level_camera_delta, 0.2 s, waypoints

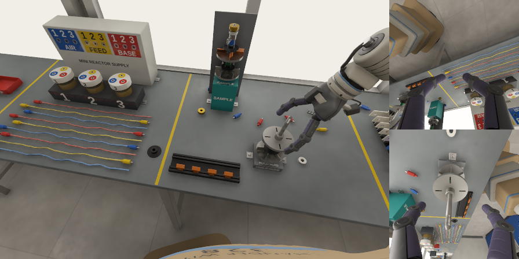R 239 394 308, -38 92 4, -13 -1 -99, 114, tips 0 -66 147, 0 65 147. L -377 296 159, 13 97 22, -86 0 52, 33, tips 0 25 146, 0 -25 147. Base. Head -14 52. Camera 566, 0 79 61, 100 0 0

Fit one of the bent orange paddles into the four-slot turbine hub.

R460487486499501492485t500508500i500489500 L499501500500500500501t500500500i500500500 B500500500 E500499
